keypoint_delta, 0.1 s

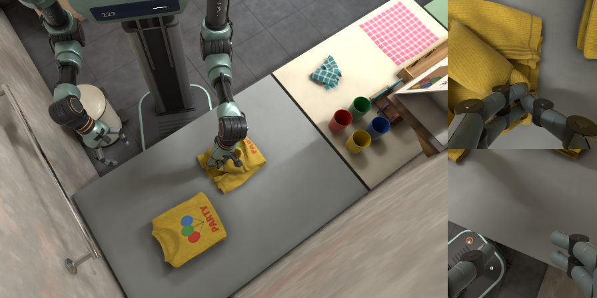R -349 1076 365, 41 88 -24, -50 0 -87, 59, tips 0 -39 145, 12 38 147, -12 38 147. L -15 1125 342, -21 97 -15, -77 -26 -58, 0, tips 0 8 146, 12 -4 147, -12 -3 147. Base. Camera 1197, 1 94 33, 100 -1 0

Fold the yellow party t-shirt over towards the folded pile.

R500500500502500504498500496t500500500i500500500m500500500 L493512495497497495497498495t500488494i500510495m500510496 B500500500
